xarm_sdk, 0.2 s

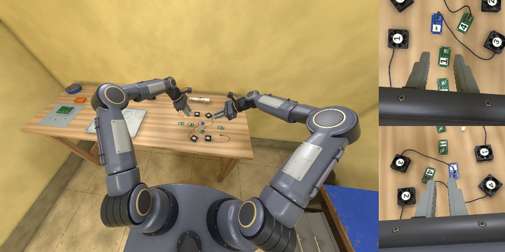R 573 -85 131, 4 72 -70, 100 -4 1, 15. L 595 84 114, -2 -50 -87, -100 5 0, 32. Camera 48 9 709, 59 8 -80, 13 -99 0
right.set_servo_cartesian([572.8, -84.8, 131.3, 179.2, -45.9, 88.2])
right.set_gripper_position(115)
left.set_servo_cartesian([595.2, 84.5, 114.1, 180.0, -29.9, -92.6])
left.set_gripper_position(245)

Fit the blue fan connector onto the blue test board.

finish()
